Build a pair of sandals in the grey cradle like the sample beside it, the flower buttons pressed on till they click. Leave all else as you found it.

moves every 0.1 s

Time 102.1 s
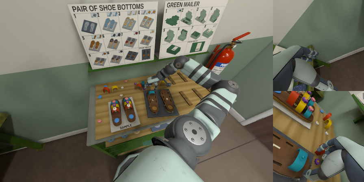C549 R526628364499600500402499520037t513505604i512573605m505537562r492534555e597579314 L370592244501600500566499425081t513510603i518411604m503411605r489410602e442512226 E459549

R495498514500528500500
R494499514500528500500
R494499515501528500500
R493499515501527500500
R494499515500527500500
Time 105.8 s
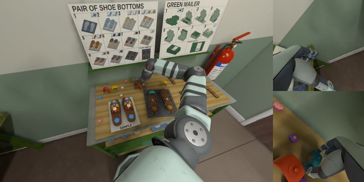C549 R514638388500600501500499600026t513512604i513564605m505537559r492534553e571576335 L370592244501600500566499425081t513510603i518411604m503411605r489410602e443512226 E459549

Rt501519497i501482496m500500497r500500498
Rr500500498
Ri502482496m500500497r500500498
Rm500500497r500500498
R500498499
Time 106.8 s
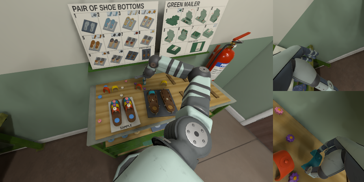C549 R517631387501600501491499600026t513512604i512564605m505538553r492535548e575574333 L370592244501600500566499425081t513510603i518411604m503411605r489410602e443512226 E459549

R519485485500476500500r500501499
R522491483500473500500
R522493482500472500500
R521494482500472500500
R521494482500472500500
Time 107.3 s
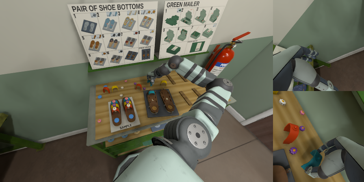C549 R528627378500600502445499583026t513512604i512564605m505538553r492536547e593579318 L370592244501600500566499425081t513510603i518411604m503411605r489410602e442512226 E459549

R522495482500472500500
R522495482500472500500
R522495482500472500500
R522495482500472500500
R522495482500473500500e505498493
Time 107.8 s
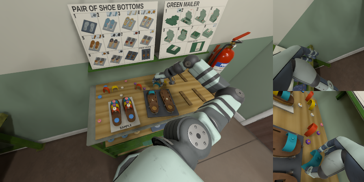C549 R540624370499600502411498545026t513512604i512564605m505538553r492536547e601583308 L370592244501600500566499425081t513510603i518411604m503411605r489410602e442512226 E459549

R522494482500473500500e504492497
R522495482500472500500e502488500
R522497482500473499500e499487502
R521501482500475499500e498486502
R520506483500479500500e500487500
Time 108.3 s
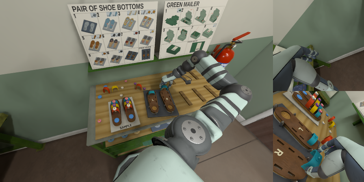C549 R551624361499600501400499499026t513513604i512564605m505538553r492536547e602577307 L369592244501600500567499425081t513510603i518411604m503411605r489410602e442512226 E459549

R513511489500487500500e499489499
R505513495500495500500e502492498
R501509497
hold
hold
hold
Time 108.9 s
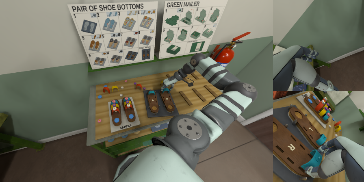C549 R554628359498600501400498492026t513513604i512564605m505538553r492536547e602574306 L369592244501600500566499425081t513510603i518411604m503411605r489410602e442512226 E459549

R500502499500500499500
R500505500500500498500
R500507500e498497502
R500507499e499496500
R500507498e500497499
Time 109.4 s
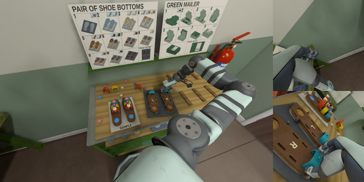C549 R554632359500600500400500492026t513512604i512564605m505538553r492536547e602573306 L370592244501600500566499425081t513510603i518411604m503411605r489410602e442512226 E459549

R500507498
R501507498
R502507498
R502506499
hold
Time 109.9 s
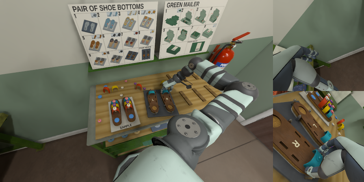C549 R554634359500600501400500492026t512512604i512564605m505538553r492536547e602573306 L370592245501600500566499425081t513510603i518411604m503411605r489410602e443512227 E459549

hold
hold
R500500499t501509499i501491499
R500497499t500499500i500499500
R500497499i500501500
hold
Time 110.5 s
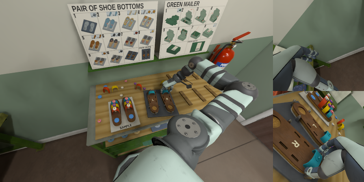C549 R554633359500600500400500492028t513511605i512566605m505538553r492536547e602573306 L370592244501600500566499425081t513510603i518411604m503411605r489410602e442512226 E459549

Rt500499500i500501500
hold
Rt500495500i500505500
Rt500496500m500499504r500499504
Rt500497500m500498506r500498505
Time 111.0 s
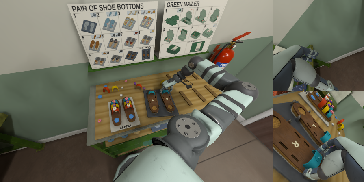C549 R554633359500600500400500492034t512507605i512571605m505537554r492535549e602573306 L369592244501600500567499425081t513510603i518411604m503411605r489410602e442512226 E459549

R499497499m500499507r500498506
R499491499m500500505r500499504
R500482499t500499500i500502500m500500504r500500503e500492500
R500469498500501500500t500497500i500503500r500500502e500485498
R500457498500503500500e499477496
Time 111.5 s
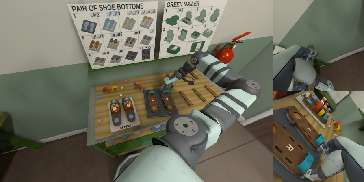C549 R554624359500600500400500493037t512505605i512573605m505536562r492534555e602570305 L369592244501600500567499425081t513510603i518411604m503411605r489410602e442512226 E459549

R501446496500505500500e499471492
R504443493500507500500e499465486
R515455492500507500500e500465479
R525474497500507501500e498468480
R521499518501507501500e492480499
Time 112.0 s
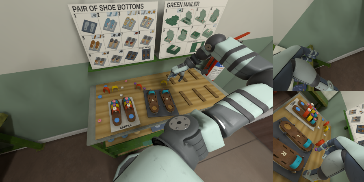C549 R560603358500600500400500504039t512504605i512574605m505536562r492534555e602553298 L370592244501600500567499425081t513510603i518411604m503411605r489410602e442512227 E459549

R511520539500507500500
R499536547500507500500
R492543544500507500500
R491538535501506500500
R492530527501505500500e488513522
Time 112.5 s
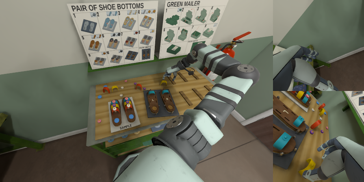C550 R560621379499600500401499517039t512504605i512574605m505536562r492534555e594558312 L370592244501600499566499425081t513510603i518411604m503411605r489410602e442512225 E459549

R493524523502504500500e486497516
R494520518e484488513
R495514513e484488511
R497507506e490494507
R499502501
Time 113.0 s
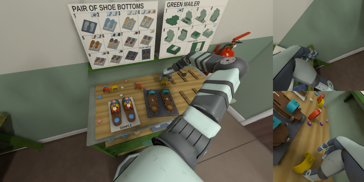C549 R558629387499600501402499520039t512504605i512574605m505536562r492534555e587555319 L370592244501600500567499425081t513510603i518411604m503411605r489410602e442512226 E459549

hold
hold
hold
R499506498
R499514497e499505503
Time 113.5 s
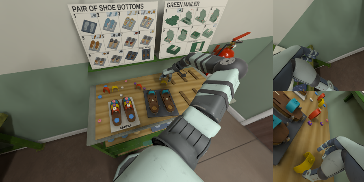C549 R557631388499600501402499520039t512504605i512574605m505536562r492534555e587556319 L370592244501600500567499425081t513510603i518411604m503411605r489410602e442512226 E459549

R500518497499500501500e499507504
R501515498
R500509499
hold
hold
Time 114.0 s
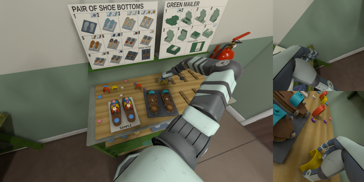C549 R557637387498600500402498520039t512504605i512574605m505536562r492534555e587559320 L370592244501600500567499425081t513510603i518411604m503411605r489410602e442512226 E459549

Rt500501500i500498500
Rt500505500i500495500
hold
R500499498i500495500
Rt500503500i500495500
Rt500503500i500495500
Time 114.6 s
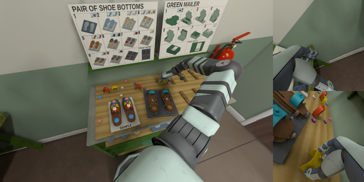C549 R557637387498600500402498520031t512509605i512568605m505536562r492534555e587559320 L370592244501600500567499425081t513510603i518411604m503411605r489410602e442512226 E459549

Rt500504500i500495500
Ri501496500
Rt501510499i501490499m500500498r500500498
Rt502517498i502484497m500500497
Ri502484497r500500497
Rt501519497i502482496m500500497
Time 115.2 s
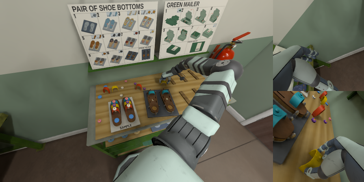C549 R557637387498600500402498520028t513510605i513565605m505536559r492534553e587559320 L370592244501600500567499425081t513510603i518411604m503411605r489410602e442512226 E459549

Rm500500497r500500498
Rr500500498
Rm500500497r500500498
R500498498
R500493498m500500497r500500498
R499486498
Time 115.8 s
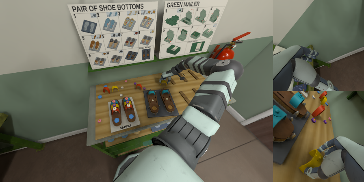C549 R557636387498600500402498520028t512510604i513565605m505536555r492534550e587558320 L370592244501600500567499425081t513510603i518411604m503411605r489410602e442512226 E459549

R497476495501499500500
R493469489501498500500m500501499r500501498
R483470475500495500500
R472475461499492500500
R466482453500490500500
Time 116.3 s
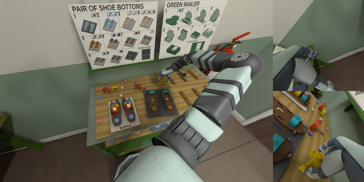C549 R550623378498600501401498513028t512510604i513565605m505537553r492535548e589547313 L369592244501600500567499425081t513510603i518411604m503411605r489410602e442512226 E459549

R465487450500490500500t502519497m500501500r500501499
R464489449500490500500
R464492450499490500500
R469502457499491500500
R475513465500493500500
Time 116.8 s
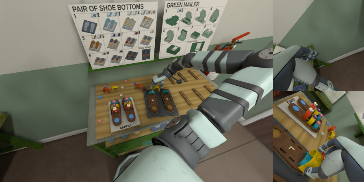C549 R532619353499600500400499495029t513510605i513565605m505538553r492536547e591540303 L370592244501600500567499425081t513510603i518411604m503411605r489410602e442512227 E459549

R485519480500496501500
R495520492
R500513498
hold
hold
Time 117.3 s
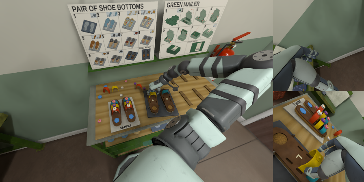C549 R528627348498600500400498492029t513510605i513565605m505538553r492536547e592543305 L370592244501600499566499425081t513510603i518411604m503411605r489410602e442512226 E459549

hold
hold
R501502500500499499500
R502505501500498499500
R501507500
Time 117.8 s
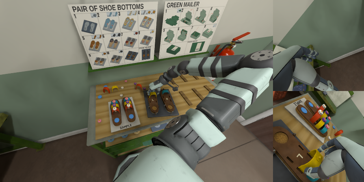C549 R529628348499600500400499490029t513510605i513565605m505538553r492536547e591543306 L370592244501600500567499425081t513510603i518411604m503411605r489410602e442512226 E459549

R500507499
R500508498
R500508498
R501507498
R502507498
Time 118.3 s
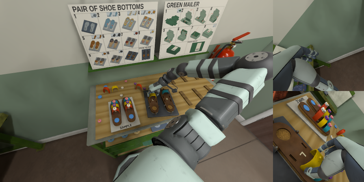C549 R529632349499600500401499490029t513510605i513565605m505538553r492536547e591545308 L370592244501600500567499425081t513510603i518411604m503411605r489410602e442512227 E459549

R502507497
hold
hold
hold
R500500499t500509499i501491499
R500497499t500499500i500499500
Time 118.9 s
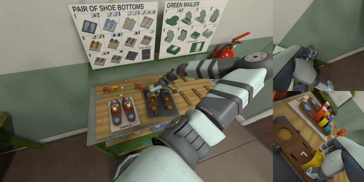C549 R529632348499600500401499490029t513511604i512566605m505538553r492536547e592545308 L370592245501600500566499425081t513510603i518411604m503411605r489410602e442512227 E459549

R500497499i500501500
hold
Rt500499500i500501500
Ri500501500
Rt500495500i500505500
Ri500506500m500499504r500499504
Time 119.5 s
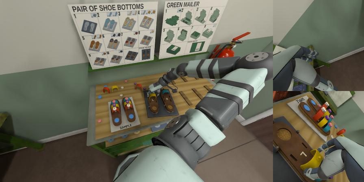C549 R529632348499600500401499490032t513508604i512568605m505538553r492536547e591545308 L370592244501600500567499425081t513510603i518411604m503411605r489410602e442512226 E459549

Rt500497500m500500505r500499505
R500498499i500502500m500500505r500499506
R500492499t500501500m500500505r500499505
R500486499m500499504r500499504
R500489498m500499504e506504495
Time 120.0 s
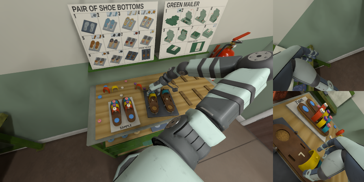C549 R529629348499600500401499490038t513505604i512573605m505537560r492534554e591544306 L370592244501600500566499425081t513510603i518411604m503411605r489410602e442512226 E459549

R499495498e511516498
Re513523500
Re512523501
Re511523501
Re509523502
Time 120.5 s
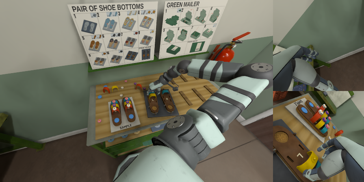C549 R529628348499600500401499490037t513505605i512573605m505537562r492534555e597554306 L370592244501600500566499425081t513510603i518411604m503411605r489410602e442512226 E459549

R500499498e507522502
Re506521502
Re504520503
R500500499e504519503
Re503518503
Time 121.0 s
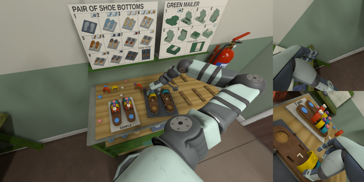C549 R529628348499600500401499490037t513505605i512573605m505537562r492534555e600565307 L370592244501600500567499425081t513510603i518411604m503411605r489410602e442512226 E459549

Re502517503
Re502516503
R500499498e500514503
Re500513503
Re499515504
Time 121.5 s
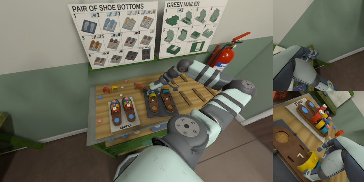C549 R529628348499600500401499490037t513505605i512573605m505537562r492534555e601573308 L370592244501600500566499425081t513510603i518411604m503411605r489410602e442512226 E459549

hold
Re499510503
Re499513504
Re497513503
Re497511503
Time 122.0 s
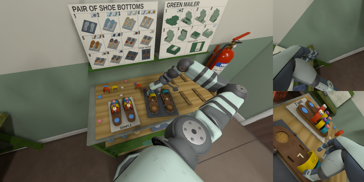C549 R529628348499600500401499490037t513505605i512573605m505537562r492534555e600579309 L370592244501600500567499425081t513510603i518411604m503411605r489410602e442512226 E459549

R500500498e498510503
R495492499501500501500t500498500i500501500e497507505
R488478501502500502500
R475473504504498503500
R458481507506497505500
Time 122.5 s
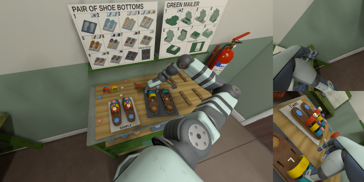C549 R524621350497600504401497488039t513504605i512574605m505537562r492534555e597581313 L370592244501600500566499425081t513510603i518411604m503411605r489410602e442512226 E459549

R447491510508496507500
R443496512509496508500
R443498512509496509500
R442498511509496509500
R442499511509496509500
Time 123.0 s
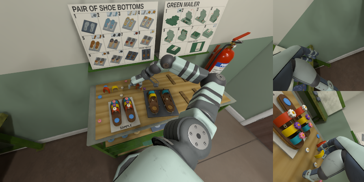C549 R494618356482597517403486480039t513504605i512574605m505537562r492534555e586576325 L370592244501600500567499425081t513510603i518411604m503411605r489410602e443512226 E459549

R443499512509495509500
R443501513508495509500
R443502514508496510500e461500521
R451509516507497509500e466507518
R463518519506497507500
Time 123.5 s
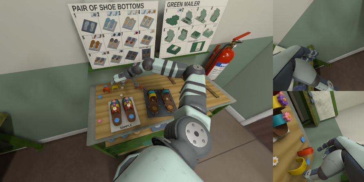C549 R464619364465590528408474469039t513504605i512574605m505537562r492534555e568574336 L370592244501600500567499425081t513510603i518411604m503411605r489410602e443512226 E459549

R477523519505498505500
R489521515
R497514509
hold
hold
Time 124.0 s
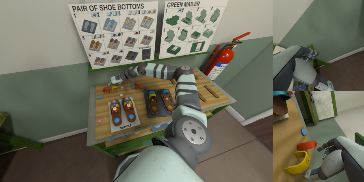C549 R457628370461587530410471467039t513504605i512574605m505537562r492534555e561578339 L370592244501600500567499425081t513510603i518411604m503411605r489410602e443512226 E459549

R500499499
hold
hold
R500506499
R500513498
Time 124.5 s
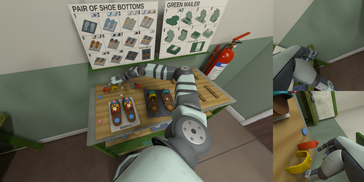C549 R457630371461587530410471467039t513504605i512574605m505537562r492534555e561578339 L370592244501600500566499425081t513510603i518411604m503411605r489410602e443512226 E459549

R500517498500499500500
R500516499
R500510499
hold
hold
Rt500501500i500497500
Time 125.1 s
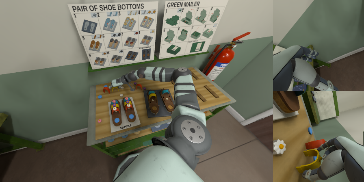C549 R457636371461587530410471466039t513504605i512574605m505537562r492534555e559580339 L370592244501600500567499425081t513510603i518411604m503411605r489410602e443512226 E459549

Rt500505500i500494500
hold
Ri500494500
Rt500503500i500495500
Rt500503500i500495500
Rt500499500i501500500
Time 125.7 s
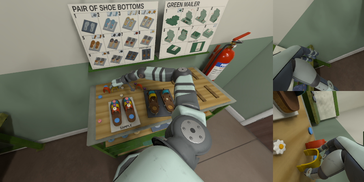C549 R457636371461587530410471466030t512509605i512566605m505537562r492534555e559580339 L370592244501600500566499425081t513510603i518411604m503411605r489410602e443512226 E459549

Rt501505500i501494500m500500499
Rt501513499i502488499m500500497r500500498
Rt501518498i501483497
Rm500500497r500500497
Rt501519497i501482496m500500497
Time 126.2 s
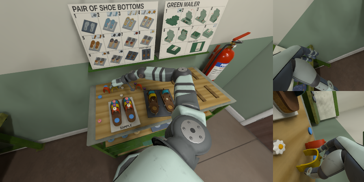C549 R457636371461587530410471466028t512510605i512564605m505537559r492534553e559580339 L370592244501600500567499425081t513510603i518411604m503411605r489410602e443512226 E459549

Ri502482496r500500498
Rm500500497r500500498
Rr500500498
hold
R501494497m500500498r500500498
R501488495
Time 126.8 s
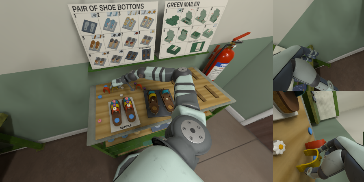C549 R457635370461587530410471466027t512511605i512564605m505537555r492534550e560580339 L370592244501600500567499425081t513510603i518411604m503411605r489410602e443512226 E459549

R504478489
R510472483500501500500m500501498r500501499
R527473484500503500500
R544478489499504500500
R556485495499504500500
